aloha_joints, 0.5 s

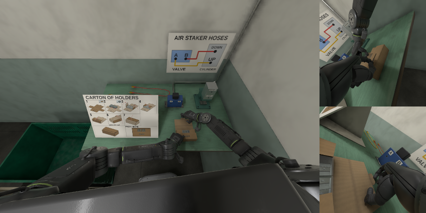R joints 11 35 -30 71 80 -30 -56, 497 -243 4, 15 12 -98, 76 62 19, 16, tips 14 21 90, 13 61 93, 5 37 62, -8 34 55, -18 33 50. L joints 31 8 -93 89 -5 -53 59, 329 -147 40, 7 -7 -99, -72 69 -10, 0, tips 28 -66 79, 24 -91 102, 4 -34 54, -8 -32 49, -18 -32 46. Torso joints 880. Base. Camera 124 -10 740, 57 -7 -82, -12 -99 0
[0.544, 0.143, -1.622, 1.561, -0.094, -0.933, 1.036, 0.00, 0.028, -0.066, 0.079, 0.024, -0.091, 0.102, 0.004, -0.034, 0.054, -0.008, -0.032, 0.049, -0.018, -0.032, 0.046, 0.188, 0.604, -0.520, 1.239, 1.400, -0.517, -0.981, 0.20, 0.014, 0.021, 0.090, 0.013, 0.061, 0.093, 0.005, 0.037, 0.062, -0.008, 0.034, 0.055, -0.018, 0.033, 0.050, 0.880, 0.000, 0.000, 0.000]

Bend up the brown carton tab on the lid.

[0.546, 0.134, -1.624, 1.544, -0.078, -0.939, 1.030, 0.00, 0.028, -0.065, 0.079, 0.022, -0.085, 0.105, 0.004, -0.034, 0.054, -0.008, -0.032, 0.049, -0.018, -0.032, 0.046, 0.213, 0.633, -0.586, 1.280, 1.222, -0.552, -0.757, 0.15, 0.014, 0.020, 0.090, 0.014, 0.055, 0.090, 0.005, 0.037, 0.063, -0.008, 0.034, 0.056, -0.017, 0.033, 0.050, 0.880, 0.000, 0.000, 0.000]
